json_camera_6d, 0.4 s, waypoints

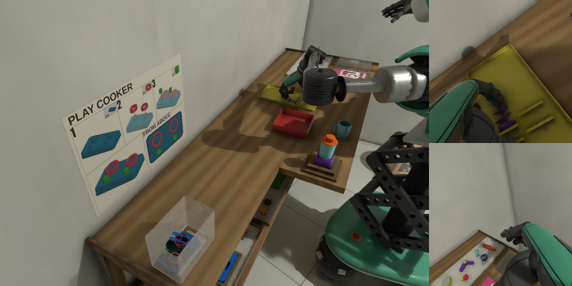R 800 -583 1359, -75 44 49, 10 -67 74, 96, tips 15 -12 123, 21 106 124, 4 106 125, -13 107 122, -28 104 102. L 359 -209 1325, 25 79 56, 84 10 -53, 60, tips 15 -9 124, 24 -84 125, 7 -85 125, -10 -41 66, -21 -39 60. Base. Camera 650, 0 -80 -60
{"right": {"position": [0.800, -0.583, 1.359], "rotation": [-0.652, -0.603, -0.459, 0.098, -0.667, 0.738], "gripper": 0.096, "thumb": [0.015, -0.012, 0.123], "index": [0.021, 0.106, 0.124], "middle": [0.004, 0.106, 0.125], "ring": [-0.013, 0.107, 0.122], "little": [-0.028, 0.104, 0.102]}, "left": {"position": [0.359, -0.209, 1.325], "rotation": [0.476, -0.603, 0.640, 0.843, 0.104, -0.528], "gripper": 0.060, "thumb": [0.015, -0.009, 0.124], "index": [0.024, -0.084, 0.125], "middle": [0.007, -0.085, 0.125], "ring": [-0.010, -0.041, 0.066], "little": [-0.021, -0.039, 0.060]}, "base": [0.000, 0.000, 0.000]}

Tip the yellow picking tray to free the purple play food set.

{"right": {"position": [0.800, -0.583, 1.358], "rotation": [-0.652, -0.603, -0.459, 0.097, -0.667, 0.738], "gripper": 0.096, "thumb": [0.015, -0.012, 0.123], "index": [0.021, 0.106, 0.124], "middle": [0.004, 0.106, 0.125], "ring": [-0.013, 0.107, 0.122], "little": [-0.028, 0.104, 0.102]}, "left": {"position": [0.361, -0.206, 1.324], "rotation": [0.475, -0.603, 0.641, 0.842, 0.102, -0.529], "gripper": 0.059, "thumb": [0.015, -0.010, 0.124], "index": [0.024, -0.084, 0.125], "middle": [0.006, -0.084, 0.126], "ring": [-0.010, -0.041, 0.065], "little": [-0.021, -0.039, 0.060]}, "base": [0.000, 0.000, 0.000]}
